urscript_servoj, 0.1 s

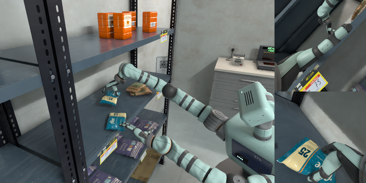R joints 125 91 -81 40 112 -94 43, 579 -658 1089, 7 5 -100, 78 -63 2, 59, tips 12 -3 104, 18 69 105, 4 69 105. L joints 112 -1 -60 49 39 -20 49, 601 -355 998, 38 -65 -66, -34 57 -75, 81, tips 103 -1 26, 21 -117 85, 3 -121 93. Torso joints 106. Camera 928 311 1592, -44 -79 -42, -88 48 0
servoj([2.1821, 1.5945, -1.4128, 0.7009, 1.9563, -1.6474, 0.7537]) # right
rq_move(68) # right
set_thumb([0.012, -0.003, 0.104]) # right
set_index([0.018, 0.069, 0.105]) # right
set_middle([0.004, 0.069, 0.105]) # right
servoj([1.9547, -0.0238, -1.0500, 0.8544, 0.6845, -0.3560, 0.8616]) # left
rq_move(0) # left
set_thumb([0.103, -0.001, 0.026]) # left
set_index([0.021, -0.117, 0.085]) # left
set_middle([0.003, -0.121, 0.093]) # left
set_torso([0.106])

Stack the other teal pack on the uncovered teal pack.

servoj([2.1904, 1.5851, -1.4103, 0.6850, 1.9516, -1.6560, 0.7496]) # right
rq_move(118) # right
set_thumb([0.013, 0.007, 0.105]) # right
set_index([0.018, 0.062, 0.105]) # right
set_middle([0.004, 0.066, 0.105]) # right
servoj([1.9590, -0.0243, -1.0585, 0.8500, 0.6991, -0.3560, 0.8583]) # left
set_thumb([0.102, -0.001, 0.026]) # left
set_index([0.022, -0.116, 0.086]) # left
set_middle([0.003, -0.116, 0.096]) # left
